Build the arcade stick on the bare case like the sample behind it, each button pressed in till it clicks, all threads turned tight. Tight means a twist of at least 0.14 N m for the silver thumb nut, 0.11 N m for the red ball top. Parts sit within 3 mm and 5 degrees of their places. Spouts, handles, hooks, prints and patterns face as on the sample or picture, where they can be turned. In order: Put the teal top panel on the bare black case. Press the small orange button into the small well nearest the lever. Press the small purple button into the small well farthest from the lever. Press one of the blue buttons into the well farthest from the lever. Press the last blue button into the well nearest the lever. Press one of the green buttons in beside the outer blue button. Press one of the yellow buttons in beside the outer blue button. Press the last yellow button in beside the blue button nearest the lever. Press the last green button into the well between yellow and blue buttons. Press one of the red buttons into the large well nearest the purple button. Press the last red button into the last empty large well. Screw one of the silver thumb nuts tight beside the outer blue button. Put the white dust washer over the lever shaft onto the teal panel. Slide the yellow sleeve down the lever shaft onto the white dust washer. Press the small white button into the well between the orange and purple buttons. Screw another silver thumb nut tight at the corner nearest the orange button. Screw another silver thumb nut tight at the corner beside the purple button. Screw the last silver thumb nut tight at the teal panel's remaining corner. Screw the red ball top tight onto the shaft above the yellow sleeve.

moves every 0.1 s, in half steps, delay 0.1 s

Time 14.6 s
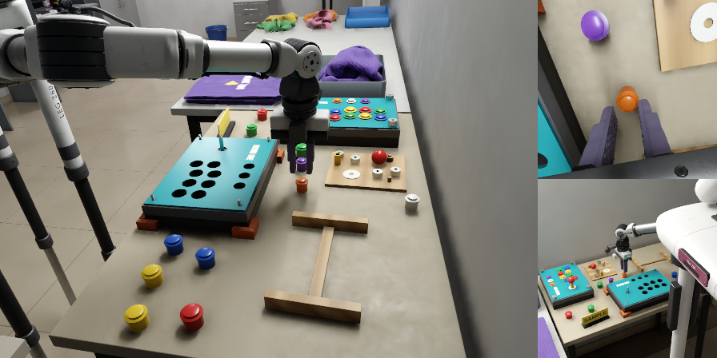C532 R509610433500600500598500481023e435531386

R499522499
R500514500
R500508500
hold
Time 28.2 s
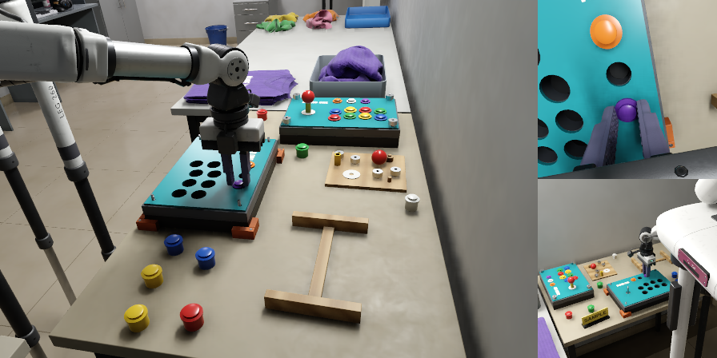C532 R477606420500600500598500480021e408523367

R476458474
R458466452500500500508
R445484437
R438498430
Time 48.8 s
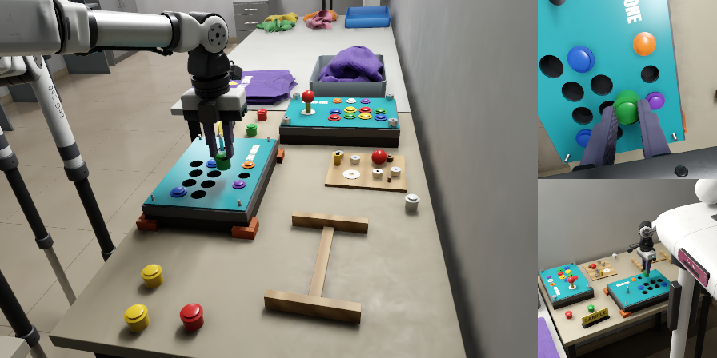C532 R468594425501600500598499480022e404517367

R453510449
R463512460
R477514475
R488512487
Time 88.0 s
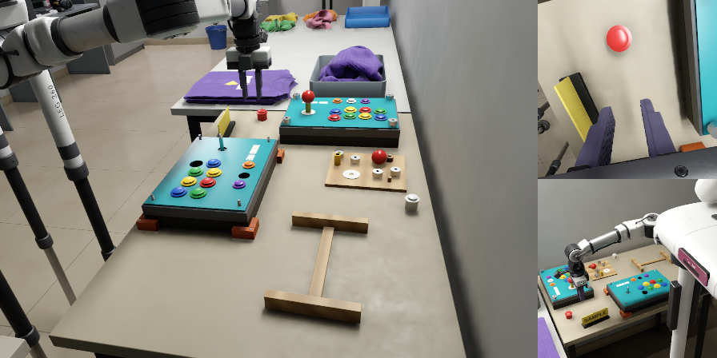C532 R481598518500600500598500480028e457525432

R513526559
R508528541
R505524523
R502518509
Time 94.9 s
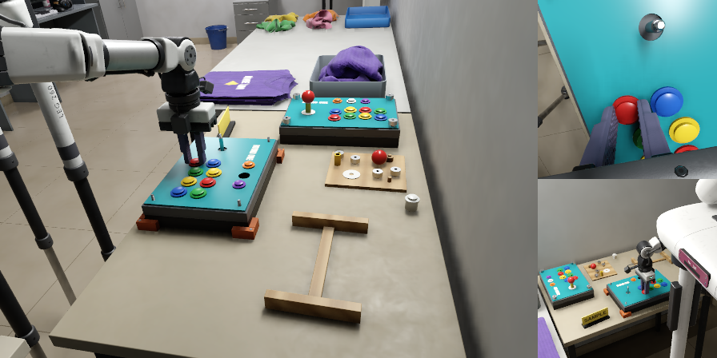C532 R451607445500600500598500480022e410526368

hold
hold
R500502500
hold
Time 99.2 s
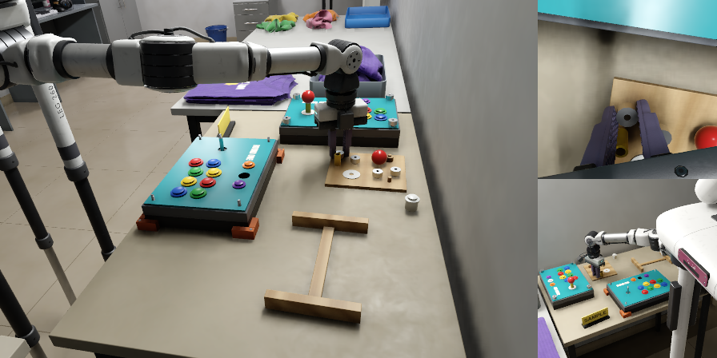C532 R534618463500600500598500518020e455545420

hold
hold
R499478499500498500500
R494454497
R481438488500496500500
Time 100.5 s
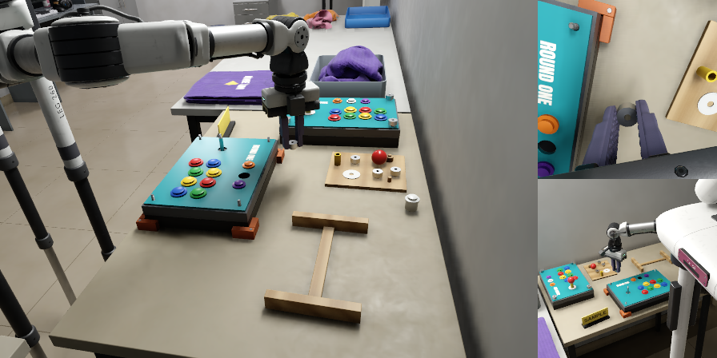C532 R503601446501600500596499529019e438531389

R406494451501492501500
R406494451501492501500e423496437
R409494451500492503500e420494443
R409494451500492503500
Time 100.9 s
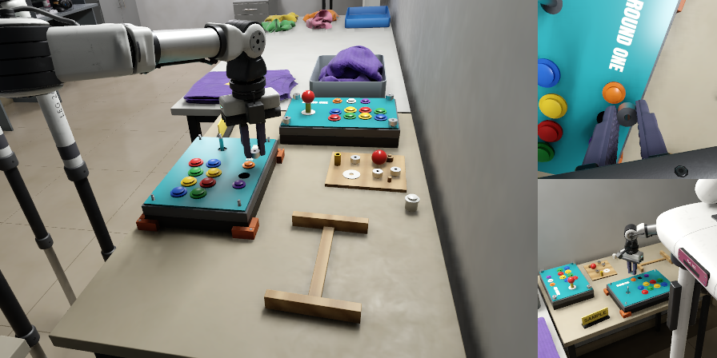C532 R483600436501600500594500534019e421528374

R409494451500492500500
R409492451500492500500
R409492451501492501500
R409494451500494503500
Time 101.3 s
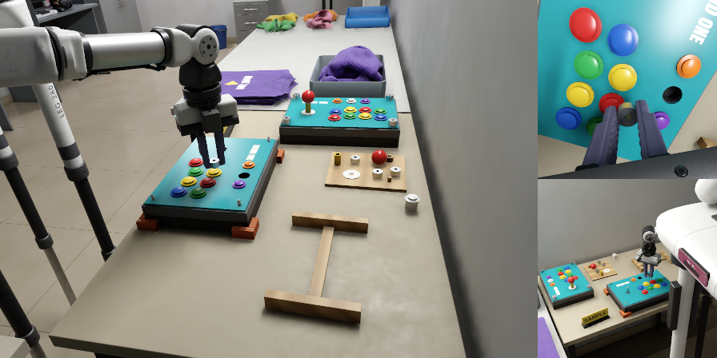C532 R463598425501600500592499540019e402526364

R410494452499494501500
R418496456499494501500
R429498462501494501500
R445502469501494501500
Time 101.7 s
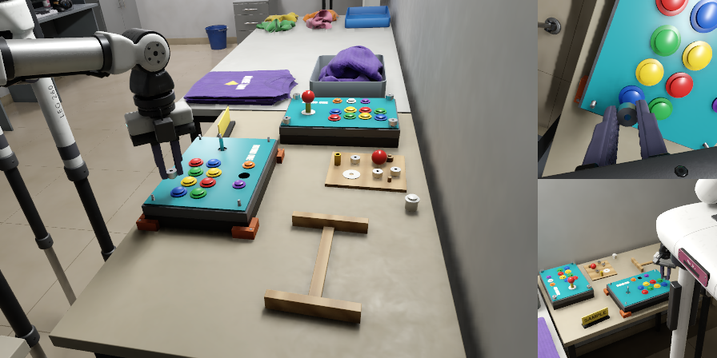C532 R444597416500600499590500544019e378524358

R457508477
R474514486
R488514492
R494510497
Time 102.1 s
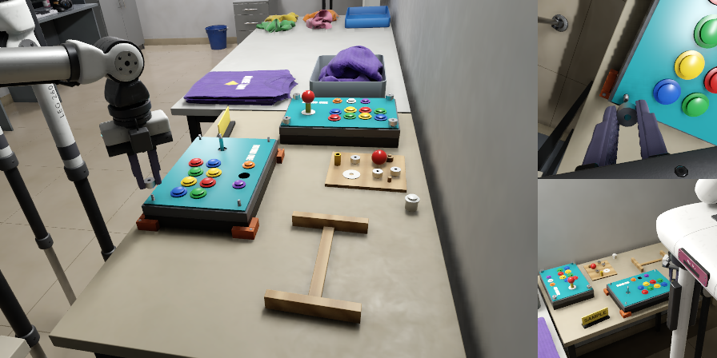C532 R436599411500600500589500546019e365525358

hold
R500500500
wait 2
R501506501
R501514504
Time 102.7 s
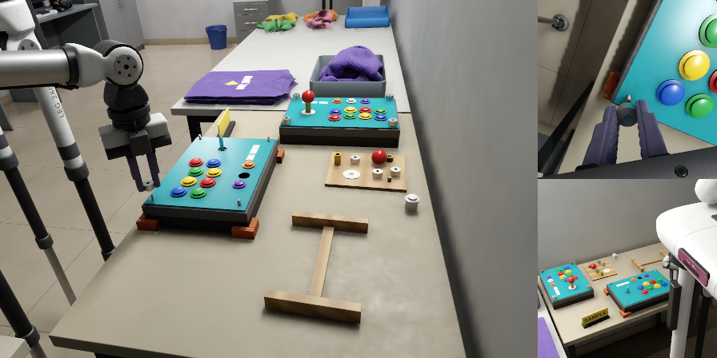C532 R436600411500600500589500546019e365525358

R501516504
R501512501
R500512500
R500510500
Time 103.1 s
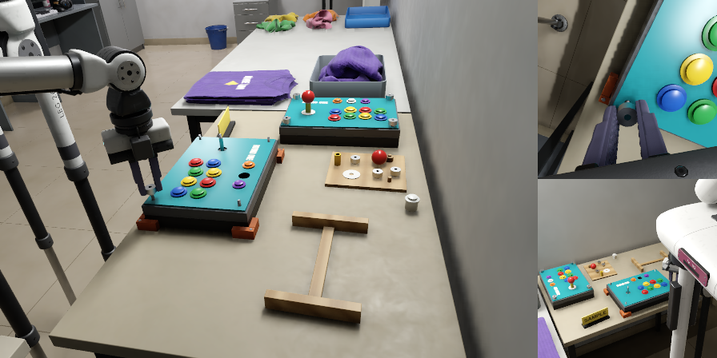C532 R436603412500600500589500546019e366527357

R500506500
hold
hold
R500504500
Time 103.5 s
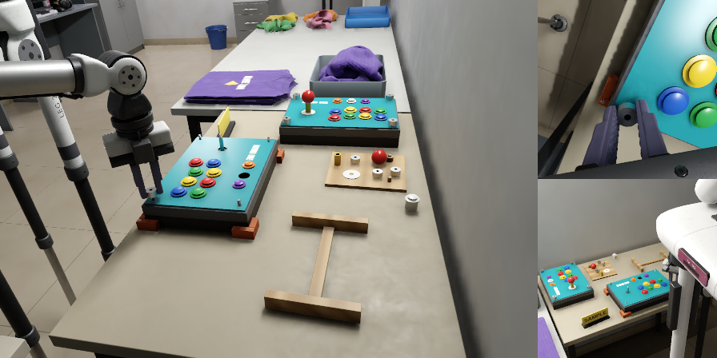C532 R436604412500600500589500546019e366527357

R500508500500506500500
R501508499500542500500
R501504499499580499500
R501502499499598499500
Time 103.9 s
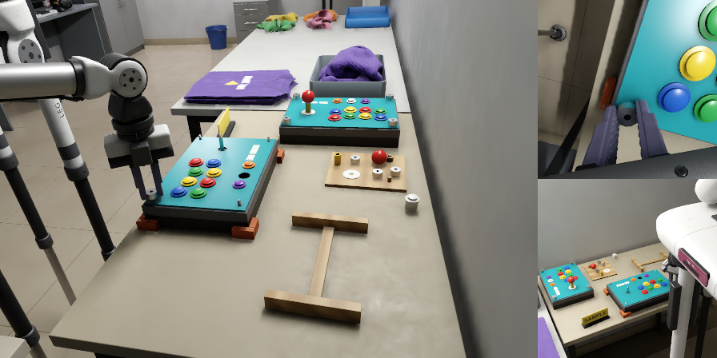C532 R436605412500600500597500526019e366528357

R501502499499602499500e499500499
R500502497499602499500
R500502497499602499500
R500502497499604499500
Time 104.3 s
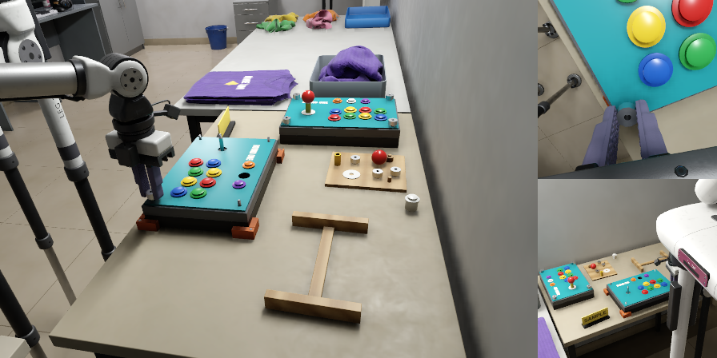C532 R436605412499600500588501453019e367527357

R500502497499604499500
R499502499499602499500
R499502499499602499500
R499502499499602499500e497500500
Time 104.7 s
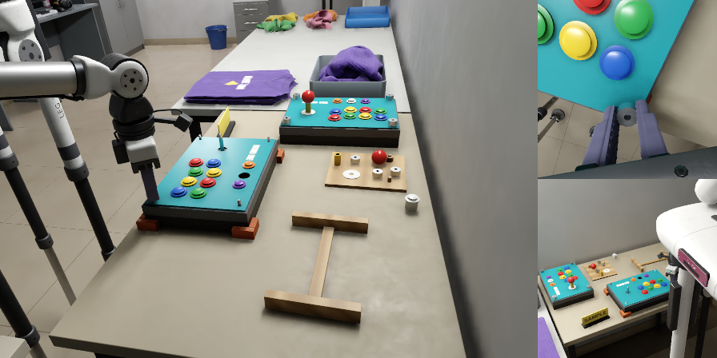C532 R436605412499600501531501405019e367526358

R499502499499604499500
R499502499497604500500
R499502499497602500500
R499502499499602499500
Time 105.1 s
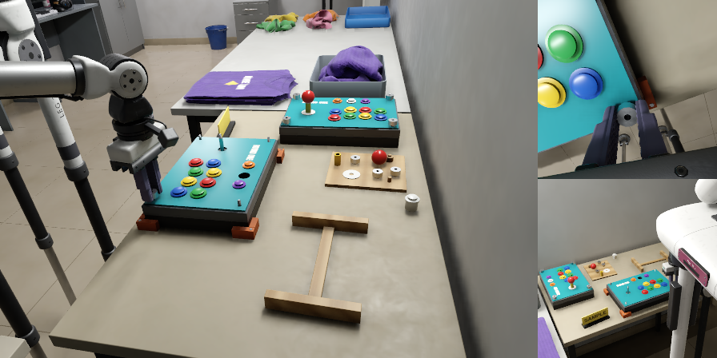C532 R436605412500600501456501410019e367526358

R499502499499602499500
R500502500497602500500
R500502500497602500500e506498500
R500502500499602499500
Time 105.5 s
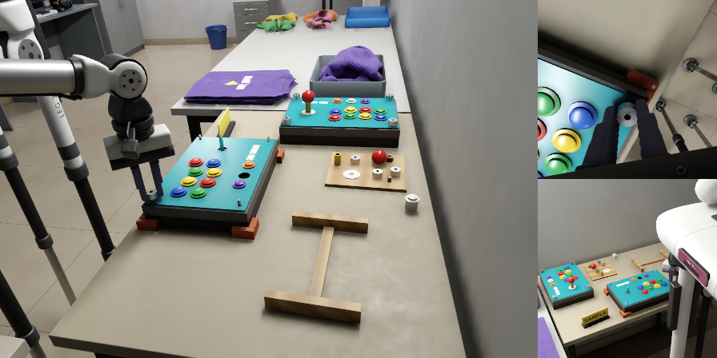C532 R436605412500600501406500465019e367524358

R500502500499602499500
R500502500499602499500
R500502500499596499500
R500502500499560499500
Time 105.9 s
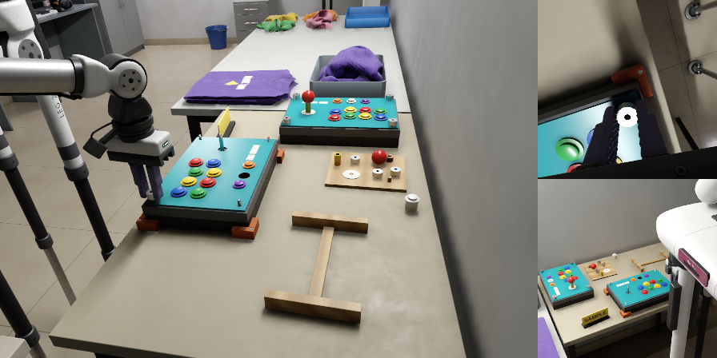C532 R436605412500600500408500539019e367523358

R500502500499522499500
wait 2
R500502500500500500510
R500502500500500500509
hold
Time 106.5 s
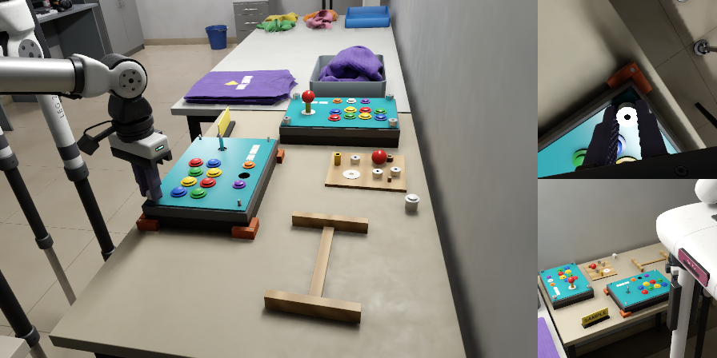C532 R436606412500600500417500556019e367522358

hold
hold
hold
R500500500500492500500
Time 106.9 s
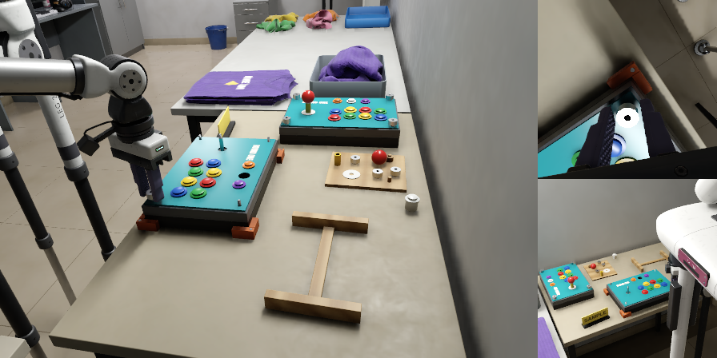C532 R436606412500600500417500556028e367523358

R500500500500452500500
R501500501500412500500
R501500501500394500500
R500500500501390501500e497512497
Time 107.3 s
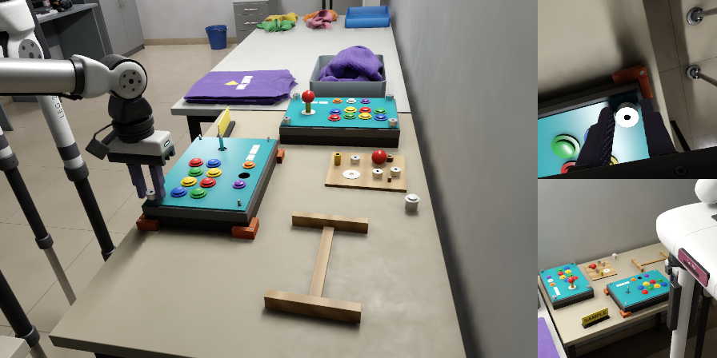C532 R436606412500600500401500515028e367523358

R499500499501388501500
R499500499500388500500
R500500500499390501500
R500500500500390503500
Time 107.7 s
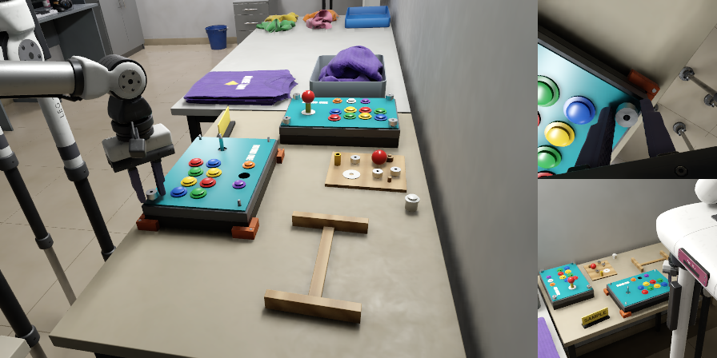C532 R436606412500600500423500436028e366525358

R500502500501388501500
R500502500501388501500e497512497
R500500500500390500500
R500500500500390500500
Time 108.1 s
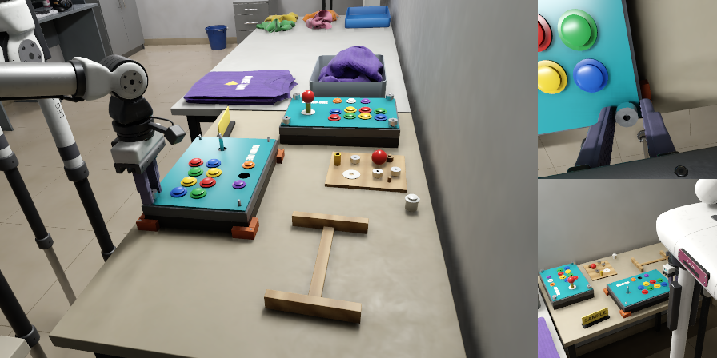C532 R436606412499600500495500400028e367526358

R500500500501390501500
R500500500500388503500
R500500500500388500500
R500500500500390500500
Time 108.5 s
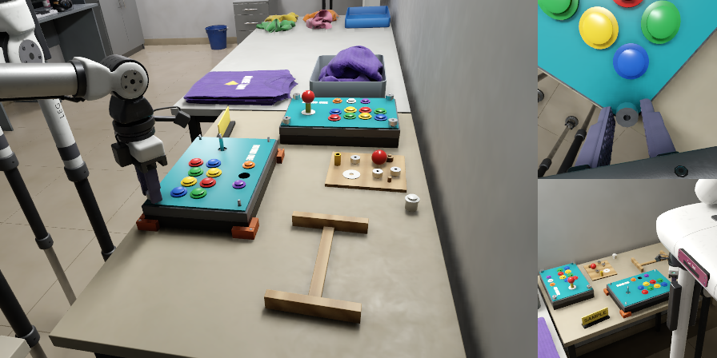C532 R436606412499600500571500430028e367527358

R500500500501390501500e499508499
R500500500500390503500
R501500499501390501500
R500500500500388500500
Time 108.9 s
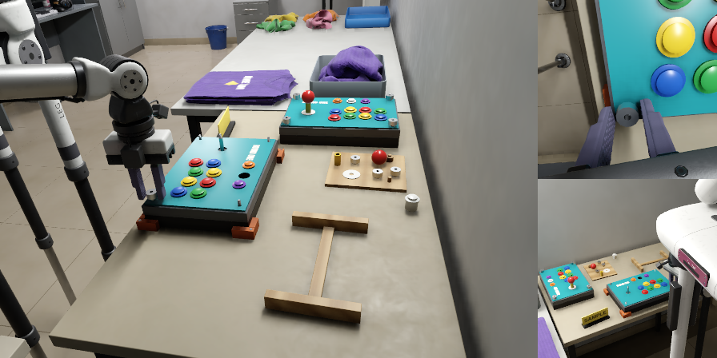C532 R436606412500600500600500504028e367528357

R500500500500388500500
R500500500501390501500e499508499
R500500500500390503500
R500500500500388500500
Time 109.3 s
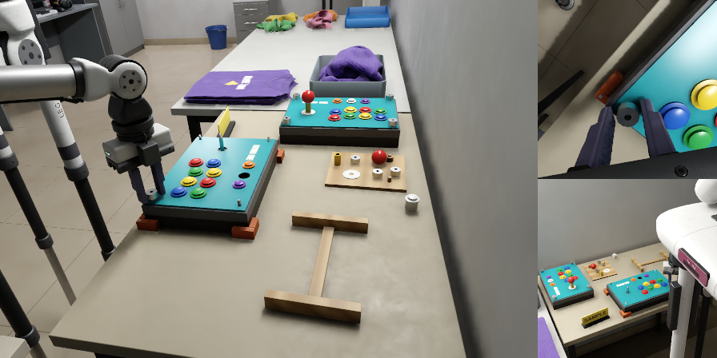C532 R436606412500600500564500577028e366528357

R500500500500388500500
R500500500500390503500
R500500500500390503500e501506499
R500500500500396500500
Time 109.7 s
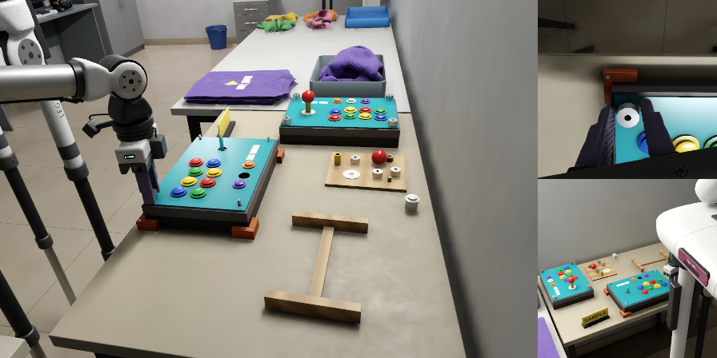C532 R436606412500600500486500599028e366528357

R500500500500436500500
R500500500500478500500
R500500500500496500500
R500500500500500500472
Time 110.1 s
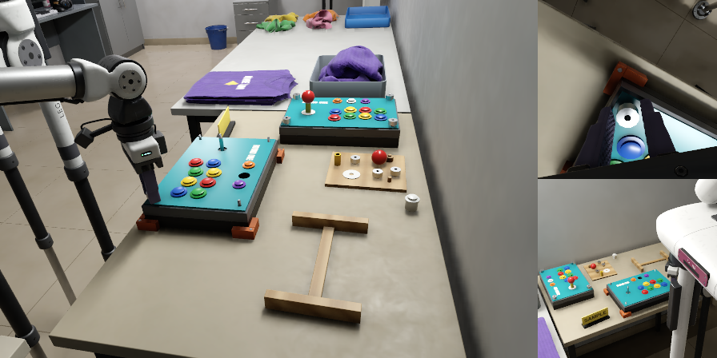C532 R436606412501600500449500586028e366529357

hold
hold
hold
hold
hold
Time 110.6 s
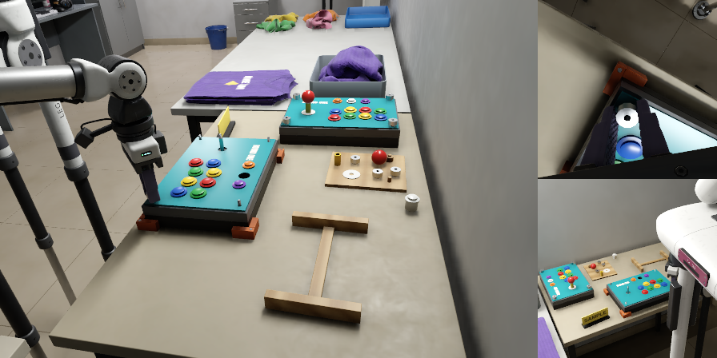C532 R436606412501600500449500586021e366529357

R500500500500508500500
R500500500500546500500
R500500500500588500500
R501500499499606499500
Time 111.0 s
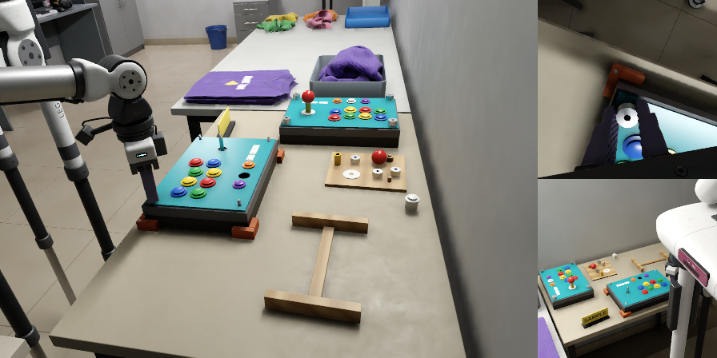C532 R436606412500600500471500596021e366529357

R501500499499610499500
R501500499499612499500
R501500499499612499500e499502499
R501500499499610499500
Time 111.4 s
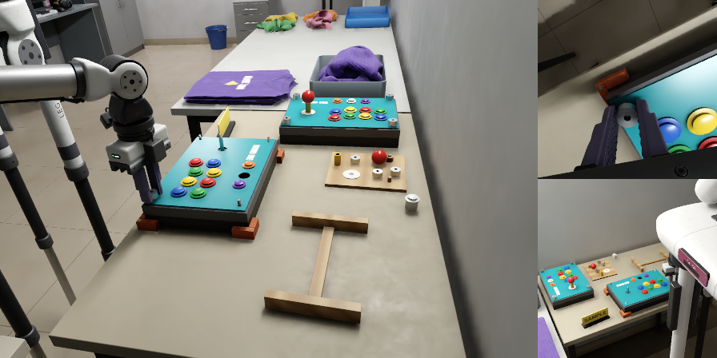C532 R436606412500600500551500586021e367528357

R501500499497610497500
R501500499497612497500
R501500499499612499500
R501500499499610499500
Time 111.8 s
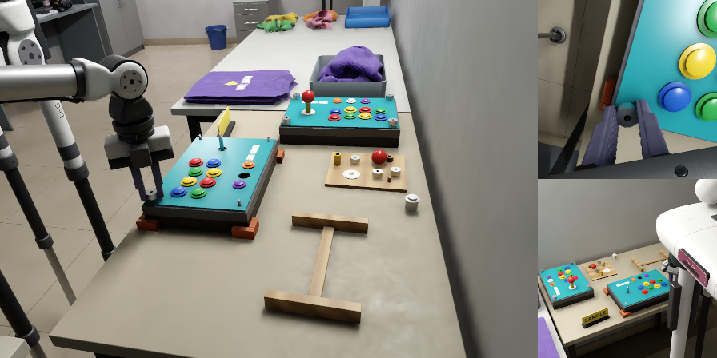C532 R436606412500600500598500520021e367528357

R500500497499610499500
R499500499499612499500
R499500499499612499500e501504501
R500500500499612499500
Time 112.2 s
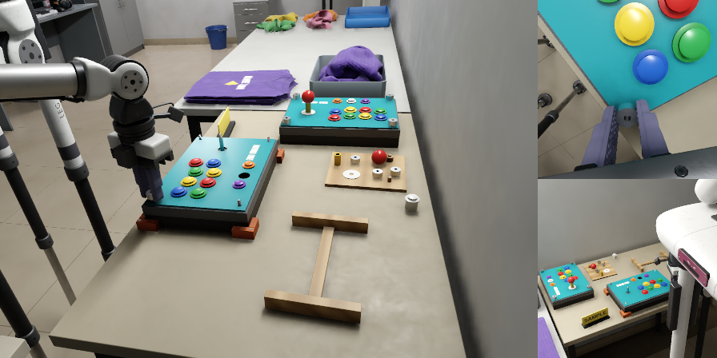C532 R436606412499600500581501441021e367527357

R500500500499612499500
R499500499499610499500
R499500499499610499500
R499500499497612500500
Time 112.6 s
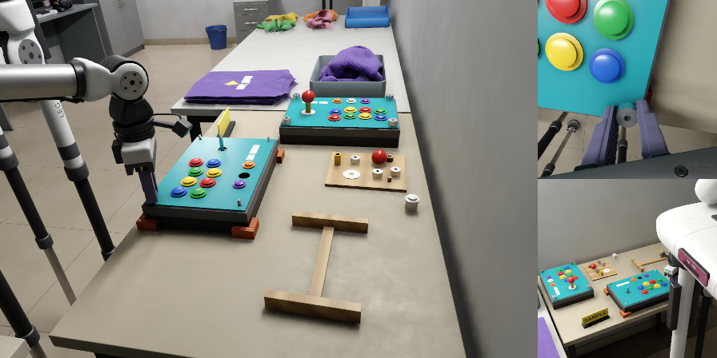C532 R436606412499600501511501401021e367527357

R500500500497612500500
R500500500497610500500
R500500500497610500500
R500500500497612500500e503498500
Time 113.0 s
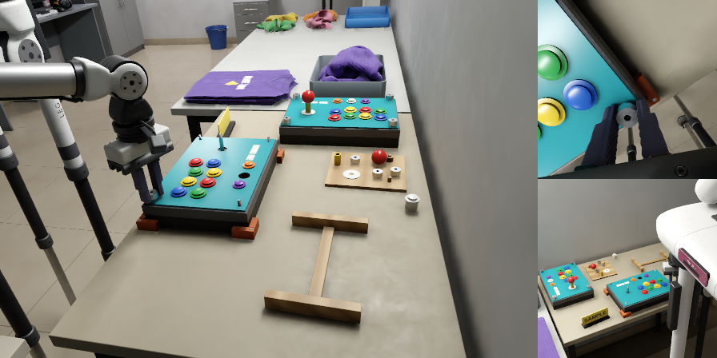C532 R436606412500600501434501425021e367526358

R500500500499612499500
R500500500499610499500
R500500500499610499500
R500500500499612499500
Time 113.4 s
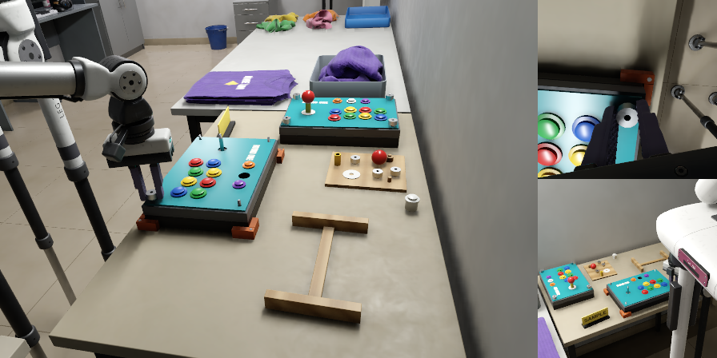C532 R436606412500600501400500499021e367525358

R500500500499604499500
R500500500499564499500
R500500500500524500500
hold
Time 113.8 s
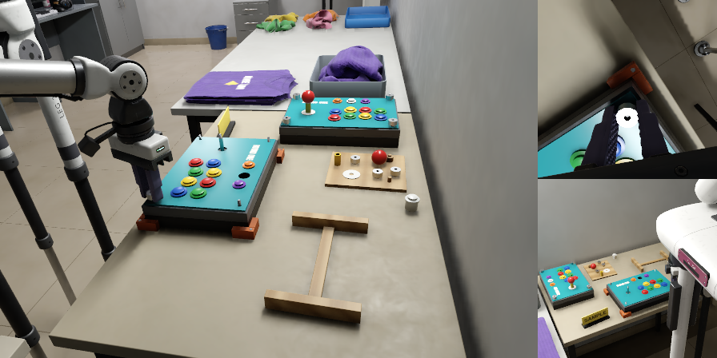C532 R436606412500600500417500555021e367523358

hold
R500500500500498500510
R500500500500498500508
hold
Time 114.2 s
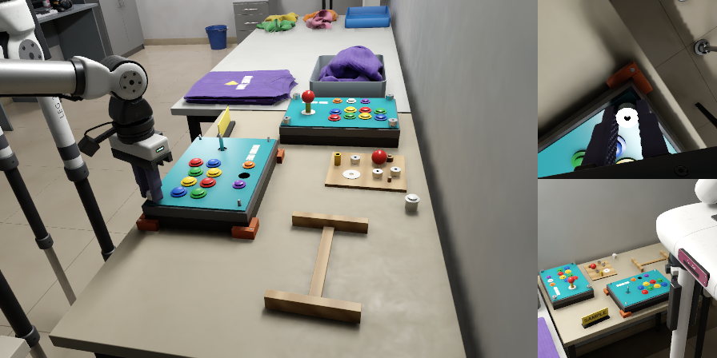C532 R436606412500600500417500556021e367523358

hold
hold
hold
R500500500500494500500
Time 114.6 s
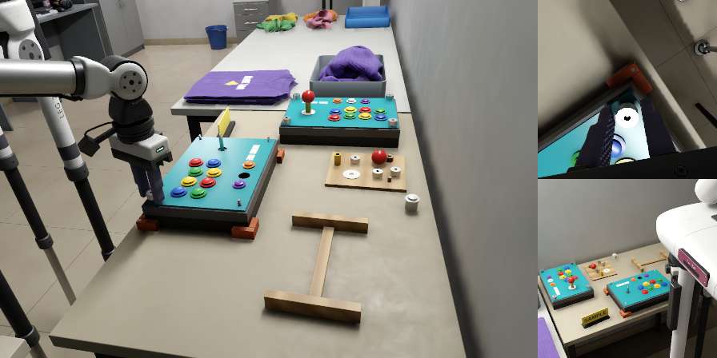C532 R436606412500600500417500555029e367523358

R500500500500454500500
R500500500500412500500e499510499
R500498500500394500500
R500500500501390501500
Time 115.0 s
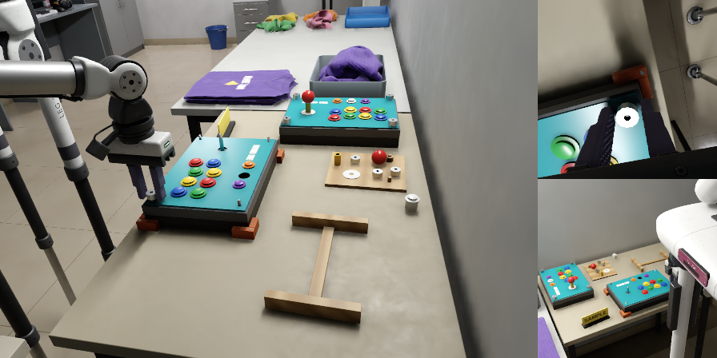C532 R436606412500600500401500515029e367524358

R500500500500388503500
R500500500499388501500
R500500500500388500500
R500500500501390501500e497512497
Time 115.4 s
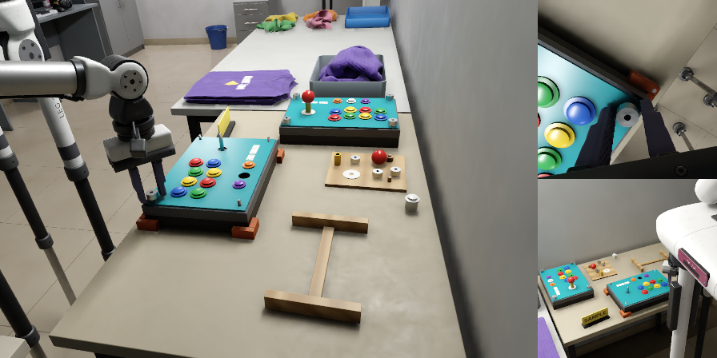C532 R436606412500600500423500437029e367525358

R500500500501390501500
R500500500501388501500
R500500500500388500500
R500500500500390500500
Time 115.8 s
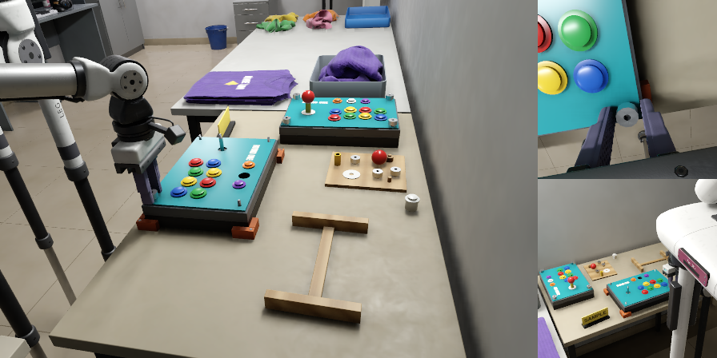C532 R436606412500600500495500400029e367526357

R500500500500390503500
R500500500500388503500e500506497
R500500500501388501500
R500500500500390500500
